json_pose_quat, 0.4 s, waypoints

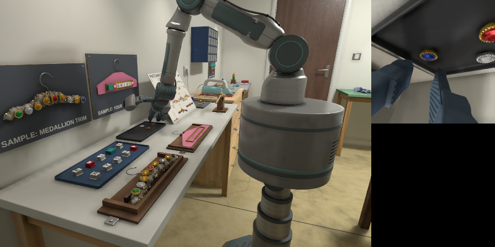R 642 123 42, 70 -25 -67, 45 88 14, 26. Base. Camera -224 865 350, 62 -73 -29, -76 -65 0
{"arm": {"position": [0.642, 0.123, 0.042], "rotation": [0.405, 0.242, 0.881, -0.030], "gripper": 0.026}, "base": [0.000, 0.000, 0.000]}

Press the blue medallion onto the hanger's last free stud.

{"arm": {"position": [0.641, 0.124, 0.037], "rotation": [0.405, 0.242, 0.881, -0.032]}, "base": [0.000, 0.001, 0.000]}
